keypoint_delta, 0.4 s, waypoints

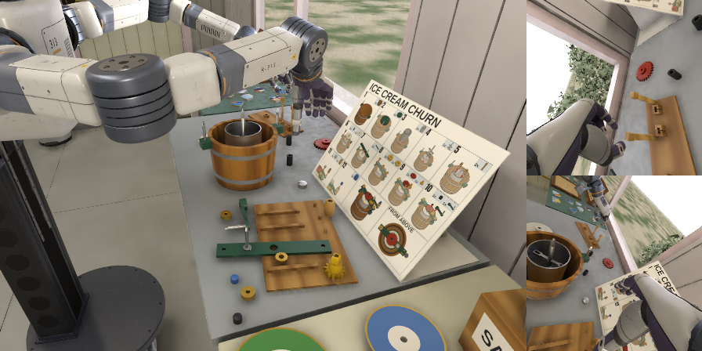R 95 329 761, 0 100 0, 38 0 92, 96, tips 15 -12 123, 21 106 124, 4 106 125, -13 107 122, -28 104 102. L 71 430 1279, 21 92 34, -92 6 39, 13, tips 15 -27 124, 15 -66 126, 7 -44 74, -10 -40 66, -22 -39 60. Base. Camera 1341, 0 53 85, 100 0 0

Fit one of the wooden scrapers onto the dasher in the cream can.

R500500500t500500500i500500500r500500500 L505512498493500500487500509t500501500i500499500m500500500r500500500l500500500 B500500500
